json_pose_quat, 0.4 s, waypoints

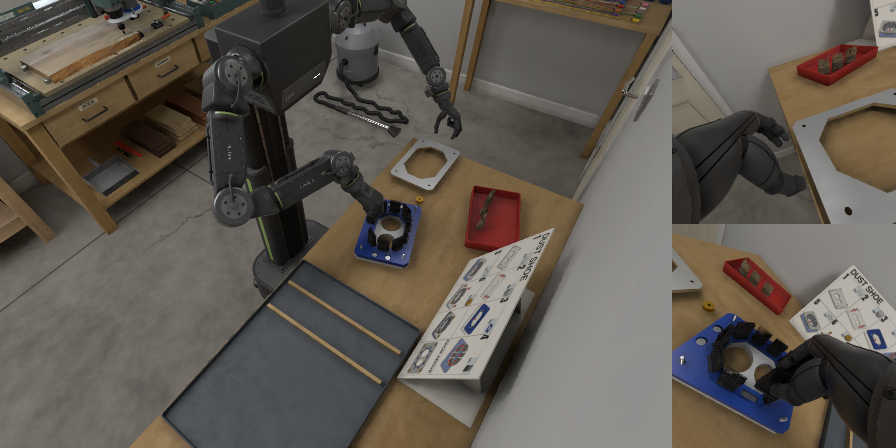R 418 -94 972, -3 2 -100, 97 24 -3, 5, tips 12 29 105, 20 46 106, 5 48 105, -8 36 47, -18 35 43. L 404 421 906, 1 -43 -90, -99 -11 4, 50, tips 13 -8 105, 20 -71 105, 5 -71 105, -8 -34 55, -18 -33 50. Base. Camera 831 -752 1873, -40 48 -78, 80 59 -5
{"right": {"position": [0.418, -0.094, 0.972], "rotation": [0.020, -0.616, -0.787, 0.001], "gripper": 0.005, "thumb": [0.012, 0.029, 0.105], "index": [0.020, 0.046, 0.106], "middle": [0.005, 0.048, 0.105], "ring": [-0.008, 0.036, 0.047], "little": [-0.018, 0.035, 0.043]}, "left": {"position": [0.404, 0.421, 0.906], "rotation": [0.159, 0.731, -0.646, 0.149], "gripper": 0.050, "thumb": [0.013, -0.008, 0.105], "index": [0.020, -0.071, 0.105], "middle": [0.005, -0.071, 0.105], "ring": [-0.008, -0.034, 0.055], "little": [-0.018, -0.033, 0.050]}, "base": [0.000, 0.000, 0.000]}

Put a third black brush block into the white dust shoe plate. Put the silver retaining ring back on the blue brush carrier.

{"right": {"position": [0.418, -0.095, 0.971], "rotation": [0.020, -0.616, -0.788, 0.002], "gripper": 0.000, "thumb": [0.014, 0.039, 0.101], "index": [0.018, 0.039, 0.103], "middle": [0.005, 0.044, 0.104], "ring": [-0.009, 0.036, 0.047]}, "left": {"position": [0.406, 0.420, 0.906]}}
